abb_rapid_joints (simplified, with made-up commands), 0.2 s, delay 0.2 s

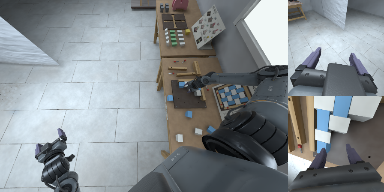R joints -6 82 -47 87 -23 -10 10, 286 -613 84, 22 -10 -97, -94 23 -24, 63. L joints -21 25 5 130 10 -50 13, 485 392 356, 86 25 -44, 20 -97 -17, 94. Torso joints 578. Base. Head -36 69. Camera 205 -33 926, 29 -21 -93, -59 -81 0
T_ROB_R: MoveAbsJ [-6.1,82.3,-47.2,86.8,-23.2,-10.1,9.6], v10, fine, tool0;
T_ROB_R: g_MoveTo 63.1;
T_ROB_L: MoveAbsJ [-21.5,24.6,5.0,130.0,9.8,-50.4,12.7], v10, fine, tool0;
T_ROB_L: g_MoveTo 94.0;
Set_torso [578.4];
Set_base [0.0,0.0,0.0];
Set_head [-36.2,68.8];

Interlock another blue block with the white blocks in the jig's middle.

T_ROB_R: MoveAbsJ [-19.2,92.3,-58.4,97.2,-1.9,-6.4,-20.8], v400, fine, tool0;
T_ROB_L: MoveAbsJ [-21.4,24.6,5.0,130.0,9.9,-50.5,12.6], v10, fine, tool0;
Set_base [0.0,0.1,0.0];
